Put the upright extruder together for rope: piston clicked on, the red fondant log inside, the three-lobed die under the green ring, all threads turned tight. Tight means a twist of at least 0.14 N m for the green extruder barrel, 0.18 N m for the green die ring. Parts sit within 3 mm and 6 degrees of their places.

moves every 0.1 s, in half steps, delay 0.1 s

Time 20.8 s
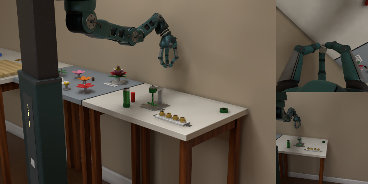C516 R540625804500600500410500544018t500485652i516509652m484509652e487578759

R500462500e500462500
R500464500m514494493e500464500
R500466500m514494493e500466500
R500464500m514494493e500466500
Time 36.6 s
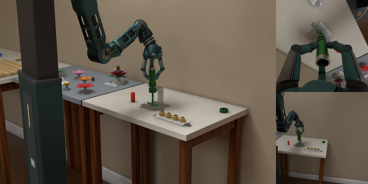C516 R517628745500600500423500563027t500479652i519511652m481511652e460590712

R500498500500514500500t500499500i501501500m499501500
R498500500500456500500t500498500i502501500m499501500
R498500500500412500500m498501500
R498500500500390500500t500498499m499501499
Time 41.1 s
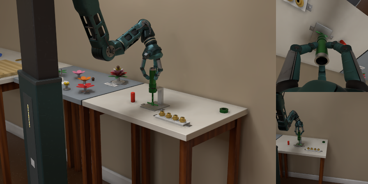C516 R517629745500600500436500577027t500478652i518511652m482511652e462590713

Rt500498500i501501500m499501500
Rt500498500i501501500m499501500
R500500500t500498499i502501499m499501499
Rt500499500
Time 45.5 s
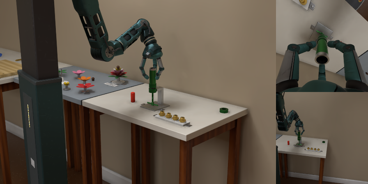C516 R517628745500600500429500571042t500471652i525514652m475515652e461590712

hold
hold
hold
R500500500500456500500i499500500
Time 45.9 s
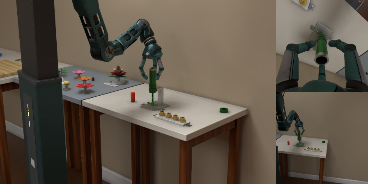C516 R517628745500600500429500571043t500470652i526515652m474515652e461590712

R500500500500414502500t500506498i492496497m507496498
R498500498500396500500t500502500i498499500m501499500
R498500498502394500500t500502499i497498499m503498499
R500502498502394500500t500508497i490494496m510494496
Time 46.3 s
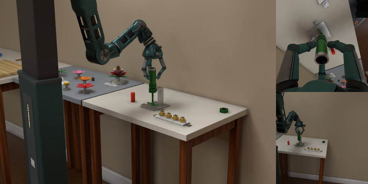C516 R517628745499600500400499509036t500473651i522513651m477513651e454593704

R502500498500402498500t500503501i498499501m502499501
R502500500500438498500t500496502i502501502m500500502
Rt500501500i496498499m503498499
R500502500500496500500t500513495i483490492m517490492
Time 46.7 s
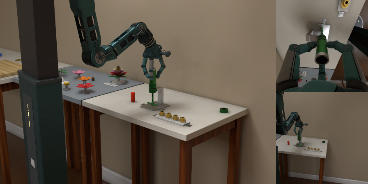C516 R517628745500600500407500463032t500474652i520512652m480511652e452594701

Rt500522490i474485484m525486485
Ri476486485
Rt500517492
R500498500500508500500
R500498500500546500500
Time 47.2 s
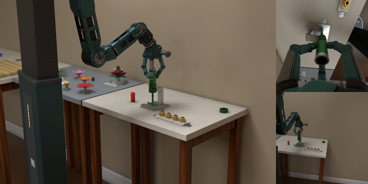C516 R517629745500600500407500463025t500479651i518510651m482510651e452594700

R500498500500588500500
R500498500500610500500
R500498500500614500500t500513494i482490490m518490490
R500498500500614500500t500504498i494496497m506496497
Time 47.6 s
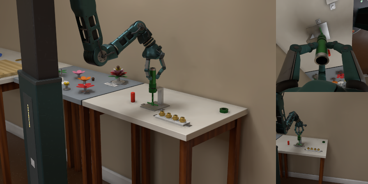C516 R517629745500600500403500525025t500479651i518510651m482510651e456592707

R500498500500608500500t500499500i501500500m499500500
R500498498498568500500t500499500
R500498498498518500500t500499500i501501500m499500500
R498500500500456500500
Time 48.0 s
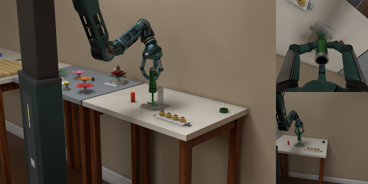C516 R517628745500600500435500576029t500477651i520511651m480511651e461590713

R498500500502410502500
R498500500500390502500
R500500500500388500500t500497501i500500501m498501501
R500500500502386498500i498499501
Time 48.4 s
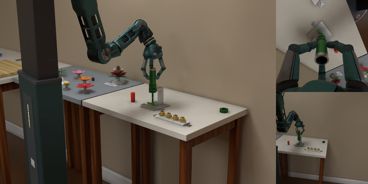C516 R517628745499600499403499523031t500476651i520512651m480512651e455593705

R500500500502394498500
R502498498500432498500i496498501
R502498498500482498500t500504499i495497497m505497498
R500502500500542500500t500512496i485491492m516491493
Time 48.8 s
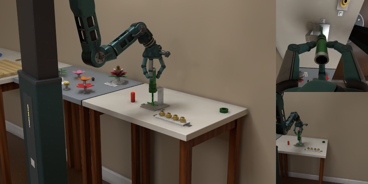C516 R517628745500600500407500463033t500473652i519511653m478513652e452594700

R498502502500588502500t500519491i477486484m524486486
R500500502500612500500t500518492i476486485m524486486
R502500502500616500500t500513494i482490489m518490490
R502498502500616500500t500504499i494497498m506497498
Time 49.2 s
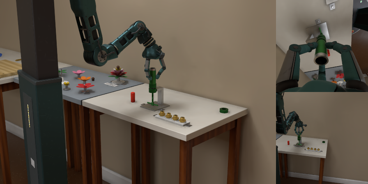C516 R517629745499600500403499524025t500478651i516509651m482511651e456592707

R502498500498608500500t500499500i501500500m499500500
R502500500498570498500t500498500i501501500m499501500
R502500500498520500500t500498500i501501500m499501500
R500500500500460502500
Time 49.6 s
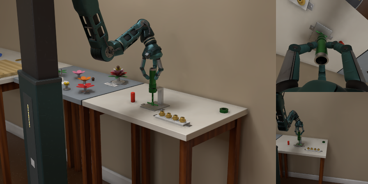C516 R517629745500600500434500575030t500476651i519511652m480512651e461590713

R500500498500412502500
R500500498500390500500t500501500
R500498498500386498500t500500501i501500500m500500501
R500498498500388498500t500502501m502499501
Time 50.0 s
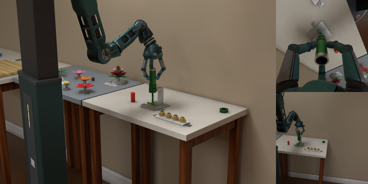C516 R517629745499600500403499523031t500475651i520511652m480512652e455593705

R500500500500394498500m503498501
R502500500500432498500t500498500m504498500
R500500500500482500500t500499500m501499499
R498502498500542502500t500508497i490494496m510494495
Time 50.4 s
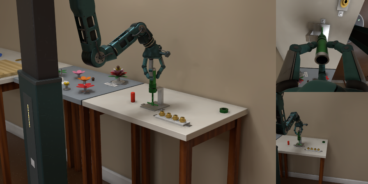C516 R517628745500600500407500463031t500475652i521512652m481511653e452594701

R498502500500588500500t500516494i481489491m519489489
R502500500500610500500t500521490i475486485m526485483
R502500500500616500500t500514494i484491491m517490490
R502498500500614500500t500504499i495497498m506497498
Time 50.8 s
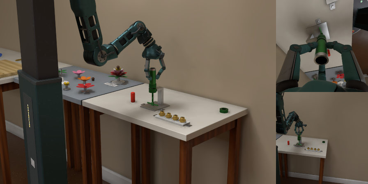C516 R517629745499600500403499525025t500478651i517510651m482510652e456592707

R502498498498606500500t500498500i501501500m499501500
R502498498498568500500t500498500i502501500m498501500
R500500498500518500500t500497500i502501500m498501500
R500500500500458500500
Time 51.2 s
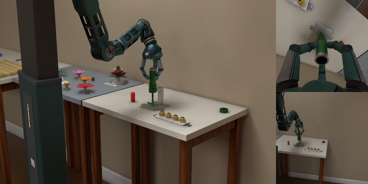C516 R517628745500600500435500576031t500476652i520511652m480512652e461590713

R498500500500412500500t500499500
R498500500500390500500
R498500500500386500500t500501501i499500501m502499500
R500500500500386500500t500503501i497498501m504498500
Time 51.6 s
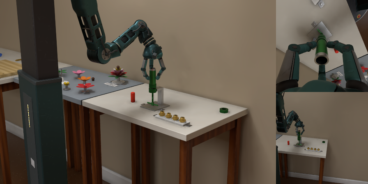C516 R517629745499600499403500523032t500474652i520512652m479512652e455593705

R502500500502394500500t500504500
R502500498502432498500t500499500i498499500m504498500
R502498498500482498500t500504498i494496497m506497497
R500500500500542500500t500512495i484491492m515491492
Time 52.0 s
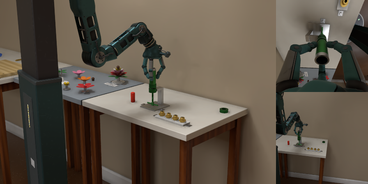C516 R517629745500600500407500463029t500476653i520511653m481511653e452594700

R500502500500588500500t500517492i479488487m521488487
R500500500500610500500t500514494i481489489m519489489
R500500500500614500500t500511495i485491492m515491492
R500500500500614500500t500504499i495497498m505497498
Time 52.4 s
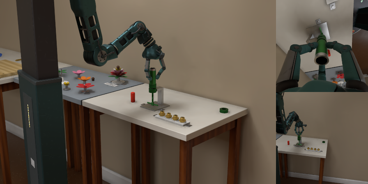C516 R517629745500600500403500524025t500478651i517510652m482510652e456592707

R500498500500608500500t500499500i501500500m499500500
R500498500498568500500t500498500i501501500m499501500
R500500500498518500500t500498500i502501500m499501500
R500500500500458502500t500498500i502501500m499501500
